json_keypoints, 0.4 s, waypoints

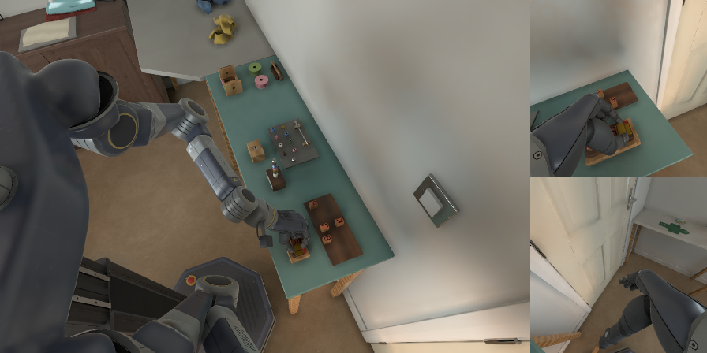R 345 -328 239, 41 26 -87, 19 -96 -20, 96, tips 15 -12 123, 21 106 124, 4 106 125, -13 107 122, -28 104 102. L 386 -9 49, 0 -38 -93, -100 -2 0, 9, tips 15 -29 124, 16 -62 126, 7 -45 62, -10 -42 56, -22 -42 51. Base. Camera 281 -225 855, 10 49 -86, 94 -32 -8
{"right": {"points": [296.4, -359.9, 344.2, 334.2, -272.4, 251.0, 356.4, -383.8, 227.6], "thumb": [14.9, -12.0, 123.1], "index": [21.1, 105.6, 124.2], "middle": [3.9, 106.3, 125.3], "ring": [-12.6, 106.7, 121.6], "little": [-28.2, 104.4, 102.2]}, "left": {"points": [385.4, 35.9, 159.9, 371.5, -9.8, 48.9, 400.5, -9.1, 48.8], "thumb": [15.5, -29.4, 124.3], "index": [15.6, -62.2, 125.5], "middle": [6.7, -44.6, 62.4], "ring": [-10.5, -42.4, 55.7], "little": [-22.2, -42.0, 50.6]}, "base": [0.0, 0.0, 0.000]}

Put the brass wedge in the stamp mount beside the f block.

{"right": {"points": [296.5, -359.9, 344.1, 334.3, -272.5, 250.9, 356.5, -383.9, 227.6]}, "left": {"points": [384.7, 36.7, 161.1, 367.0, -9.4, 50.2, 404.8, -8.6, 50.3], "thumb": [15.2, -23.1, 124.4], "index": [15.7, -69.0, 125.4], "middle": [6.7, -44.6, 64.4], "ring": [-10.5, -41.5, 57.7], "little": [-22.2, -41.0, 51.6]}, "base": [0.0, -0.1, 0.000]}
